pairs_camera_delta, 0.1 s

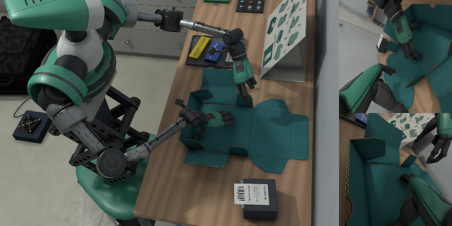R 177 67 1561, 13 59 80, 82 -52 25, 96, tips 15 -37 105, 22 129 107, 4 130 108, -12 130 105, -30 124 85. L 317 -100 1517, 53 51 68, 15 -85 51, 96, tips 15 12 123, 23 -104 125, 6 -105 125, -10 -40 66, -21 -39 60. Base. Camera 1290, -11 -60 -79

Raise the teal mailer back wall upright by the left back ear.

R: position x=-1 y=+6 z=+7 rotation rx=-0.6 ry=-1.2 rz=+0.8 thumb thumb_x=+1 thumb_y=+3 thumb_z=+2 index index_x=+0 index_y=+0 index_z=+0 middle middle_x=+1 middle_y=-3 middle_z=+3 ring ring_x=+0 ring_y=+0 ring_z=+0 little little_x=+0 little_y=+1 little_z=-1 | L: position x=+2 y=+4 z=+5 rotation rx=+0.0 ry=-0.1 rz=+0.1 grip=-4 thumb thumb_x=+0 thumb_y=-4 thumb_z=+1 index index_x=+0 index_y=+7 index_z=+1 middle middle_x=+1 middle_y=+4 middle_z=+0 ring ring_x=+0 ring_y=+0 ring_z=+1 little little_x=+0 little_y=+0 little_z=+1 | base forward=+0 left=+0 turn_left=+0.0
